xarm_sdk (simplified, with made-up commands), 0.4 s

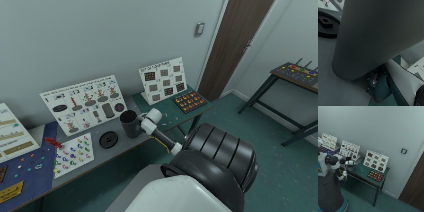R 403 -303 2, 0 0 -100, 100 -7 0, 0, tips 18 37 106, 19 54 108, 6 44 66, -10 41 59, -21 40 53. Base. Head -48 47. Camera 46 -64 664, 45 -51 -74, -75 -66 0
arm.set_servo_cartesian([403.5, -302.7, 2.5, 180.0, -0.1, 86.0])
arm.set_gripper_position(0)
arm.move_thumb(17.5, 37.1, 106.0)
arm.move_index(18.9, 53.7, 107.7)
arm.move_middle(6.1, 43.5, 66.0)
arm.move_ring(-9.8, 41.2, 59.0)
arm.move_little(-21.4, 40.1, 53.1)
base.move(0.0, 0.0, 0.0)
head.move(-48.4, 46.9)

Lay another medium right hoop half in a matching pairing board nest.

arm.set_servo_cartesian([403.7, -302.4, 12.7, 179.9, -0.1, 86.0])
arm.set_gripper_position(5)
arm.move_thumb(17.6, 40.1, 104.6)
arm.move_index(19.9, 49.8, 106.6)
arm.move_middle(6.1, 44.4, 65.4)
arm.move_ring(-10.6, 41.9, 58.3)
arm.move_little(-21.1, 39.9, 53.1)
base.move(-0.1, 0.1, 0.0)
